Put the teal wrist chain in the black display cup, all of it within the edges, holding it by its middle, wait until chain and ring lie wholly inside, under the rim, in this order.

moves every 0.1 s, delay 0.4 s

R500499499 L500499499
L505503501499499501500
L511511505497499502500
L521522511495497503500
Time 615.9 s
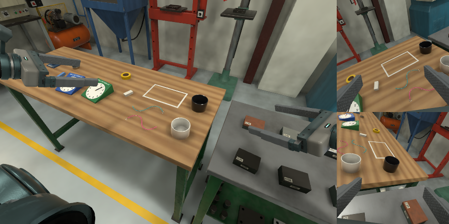C543 R580594345454544577581485556128e642611230 L433569377564545562565511425128e369612299

L530533517492496504500
L536541521490495505500
L539545522489495506500
L541546523489495507500
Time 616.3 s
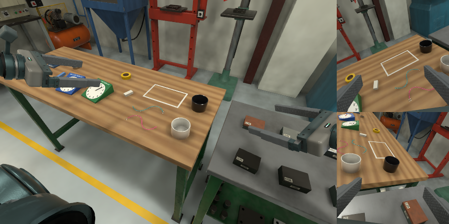C543 R579594346454544577581485556128e642611230 L435571378563547562566510425128e369612299

L541547523489495507500
L541547523489494507500
L541547523489494506500e509478538
L540546523490494506500e518485541
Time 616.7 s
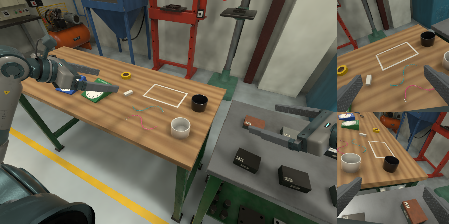C543 R579594345455544577581485556128e642611230 L446584385557557559569506428128e368609302

L539544522490495506500e527496542
L533537519491495505500
L526528514493497504500
L517518508
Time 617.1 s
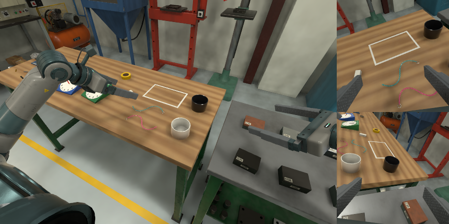C543 R579594345455544577581485556128e642611230 L459599392549568554573503431128e369600312

L509509504498499501500
hold
hold
hold
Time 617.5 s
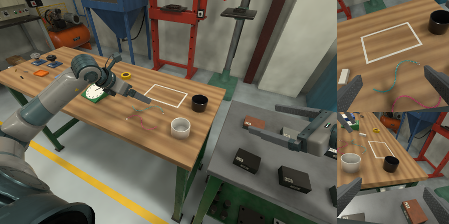C543 R579594345455544577581485556128e641611229 L469611398542576550576500435128e377600324

hold
hold
L500498498
hold
L500498497
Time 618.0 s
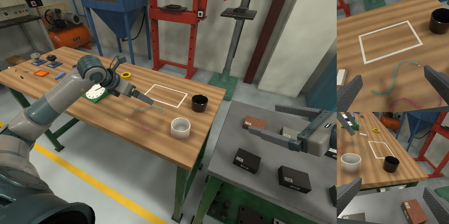C543 R579594345454544577581485556128e641611229 L471612399542577549576500435128e380601326

L500498498
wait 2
L503508503500500500460
L507519508500500500460
L511531513500500500460
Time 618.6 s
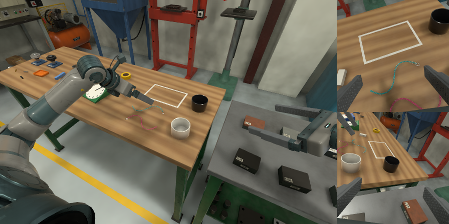C543 R579594345454544577581485556128e641611230 L471612399542577549576500435128e380601326

L514537516500500500460
L514539516501500500460
L511537513501500500460
L508532508501500500460
L504526505500500500471
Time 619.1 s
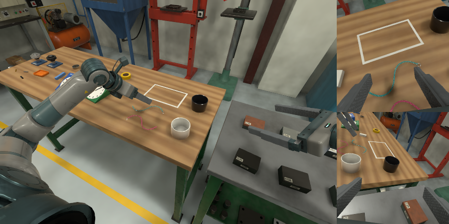C543 R579594345454544577581485556128e641611230 L473617401542577549576500435088e382604326

L502520502
L501515500
hold
L500504499
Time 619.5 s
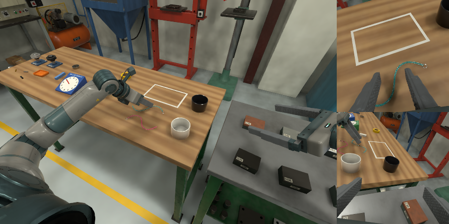C543 R579594345454544577581485556128e641611229 L476629406542576549576500435048e386610325

hold
hold
L500502499500500500464
hold
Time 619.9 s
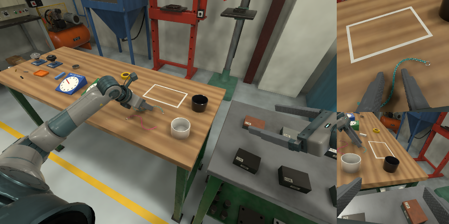C543 R579594345454544577581485556128e641611230 L477635407542577549576500435036e387613323

hold
hold
L500500500
L500489500
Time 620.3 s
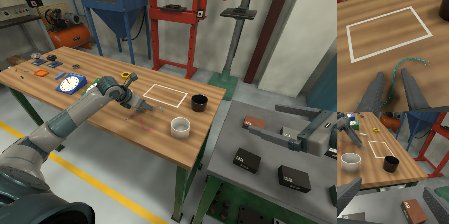C543 R579594345454544577581485556128e641611230 L477635407542576549576500435035e387613323

L500475500
L501460500
L500453498
L500455498
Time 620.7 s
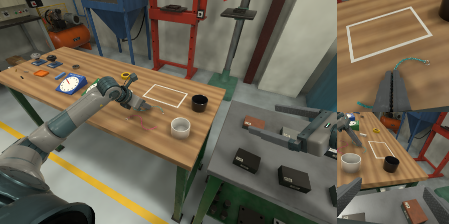C543 R579594345454544577581485556128e641611230 L477635407542576549576500435003e387613323

L500460499
L500466499
L500469499
L500470499
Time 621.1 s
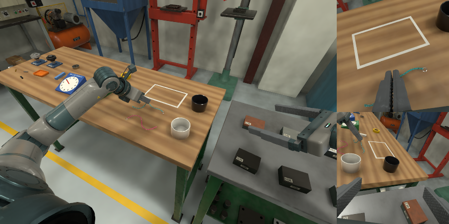C543 R579594345454544577581485556128e641611230 L477624407542576549576500435003e387609327

L500468499
L500458499e511485519
L502448499
L509444499500499500500
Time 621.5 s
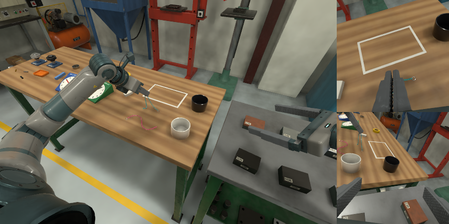C543 R579594345454544577581485556128e641611229 L477613407542576549576500435003e387604332

L517449499
L529463499500498500500
L539476500501497500500
L550487501501497499500
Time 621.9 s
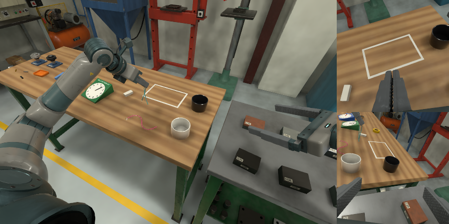C543 R579594345454544577581485556128e641611229 L477600407542576549576500435003e390599337

L557492501501497499500e552497527
L556494501501497499500e546492524
L550495500501497499500e541492520
L538497500501497499500
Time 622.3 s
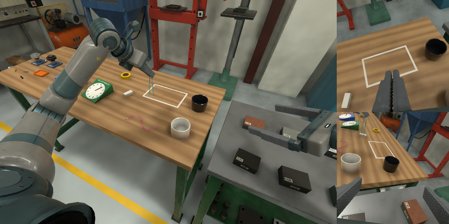C543 R579594345455544577581485556128e641611229 L486589407540577550578500437003e399594346

L528498500
L517499499
hold
hold
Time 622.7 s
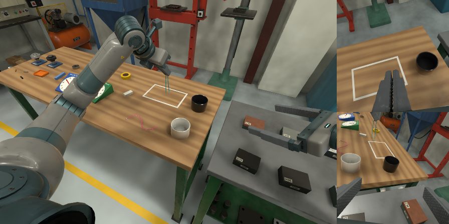C543 R579594345454544577581485556128e641611229 L503587407539576552580500440003e414592354

hold
hold
L507499500
L515499500
